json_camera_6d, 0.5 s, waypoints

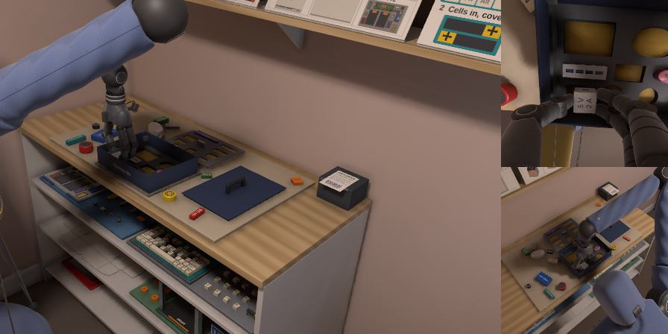R -430 -46 1554, -8 88 47, 76 36 -55, 34, tips 0 -28 177, 15 29 178, -15 29 178. Base. Camera 782, 7 -88 -47
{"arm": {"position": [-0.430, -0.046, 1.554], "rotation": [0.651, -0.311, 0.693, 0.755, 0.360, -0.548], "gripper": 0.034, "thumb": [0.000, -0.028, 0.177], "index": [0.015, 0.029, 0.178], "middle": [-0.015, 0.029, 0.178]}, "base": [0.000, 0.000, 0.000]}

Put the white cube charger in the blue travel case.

{"arm": {"position": [-0.429, -0.045, 1.557], "rotation": [0.658, -0.306, 0.688, 0.750, 0.355, -0.559], "gripper": 0.020, "thumb": [0.000, -0.013, 0.172], "index": [0.015, 0.016, 0.175], "middle": [-0.015, 0.016, 0.175]}, "base": [0.000, 0.000, 0.000]}
